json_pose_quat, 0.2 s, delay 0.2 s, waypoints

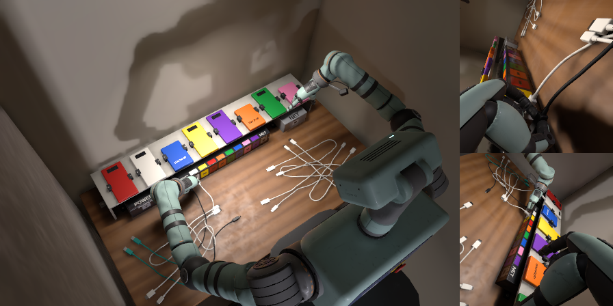R 497 -268 1046, 8 -2 -100, 25 97 0, 61, tips 13 -11 103, 13 89 104, 5 37 62. L 542 179 827, 32 -8 -94, -6 99 -11, 1, tips 18 -29 91, 15 -48 91, 6 -38 53. Base. Camera -61 446 2074, 44 -32 -84, -56 -83 2
{"right": {"position": [0.497, -0.268, 1.046], "rotation": [0.042, 0.126, 0.991, -0.004], "gripper": 0.061, "thumb": [0.013, -0.011, 0.103], "index": [0.013, 0.089, 0.104], "middle": [0.005, 0.037, 0.062]}, "left": {"position": [0.542, 0.179, 0.827], "rotation": [0.160, -0.037, 0.985, -0.048], "gripper": 0.001, "thumb": [0.018, -0.029, 0.091], "index": [0.015, -0.048, 0.091], "middle": [0.006, -0.038, 0.053]}, "base": [0.000, 0.000, 0.000]}

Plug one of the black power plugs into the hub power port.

{"right": {"position": [0.498, -0.267, 1.046], "rotation": [0.042, 0.127, 0.991, -0.006], "gripper": 0.060, "thumb": [0.013, -0.010, 0.103], "index": [0.014, 0.089, 0.104], "middle": [0.005, 0.037, 0.063]}, "left": {"position": [0.549, 0.182, 0.827], "rotation": [0.160, -0.039, 0.985, -0.048], "gripper": 0.000, "thumb": [0.018, -0.052, 0.075], "index": [0.020, -0.026, 0.073]}, "base": [0.001, 0.000, 0.000]}
